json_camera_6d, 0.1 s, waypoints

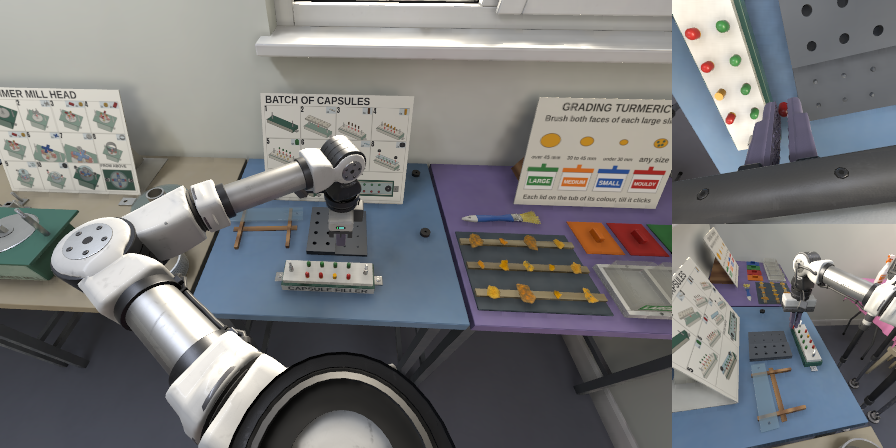R 12 33 654, 0 64 77, 4 -77 64, 9. Base. Camera 613, 0 -65 -76
{"arm": {"position": [0.012, 0.033, 0.654], "rotation": [-0.999, -0.027, 0.027, 0.038, -0.765, 0.643], "gripper": 0.009}, "base": [0.000, 0.000, 0.000]}

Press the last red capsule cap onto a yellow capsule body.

{"arm": {"position": [-0.002, 0.087, 0.622], "rotation": [-0.999, -0.032, 0.029, 0.043, -0.756, 0.653], "gripper": 0.007}, "base": [0.000, 0.000, 0.000]}
